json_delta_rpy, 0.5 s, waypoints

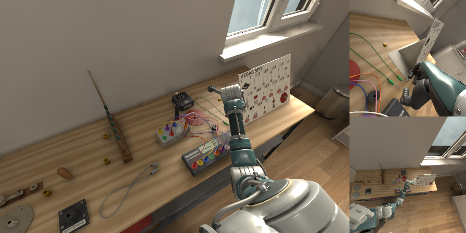R 451 -576 125, -8 -2 -100, 31 -95 0, 15, tips 17 26 107, 17 68 108, 6 44 74, -10 40 66, -21 39 59. Base. Camera 120 -45 740, 57 -33 -76, -51 -86 0

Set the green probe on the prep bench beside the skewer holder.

{"arm": {"position": {"x": 11.4, "y": -18.5, "z": -97.8}, "rotation": {"roll": 0.7, "pitch": -4.5, "yaw": -6.7}, "thumb": {"thumb_x": -0.3, "thumb_y": -0.9, "thumb_z": -0.2}, "index": {"index_x": 0.0, "index_y": 0.4, "index_z": -0.1}, "middle": {"middle_x": -0.1, "middle_y": -0.2, "middle_z": 0.8}, "ring": {"ring_x": 0.0, "ring_y": 0.0, "ring_z": -0.2}, "little": {"little_x": -0.6, "little_y": 0.0, "little_z": 0.2}}, "base": {"forward": -0.1, "left": 0.1, "turn_left": 0.0}}
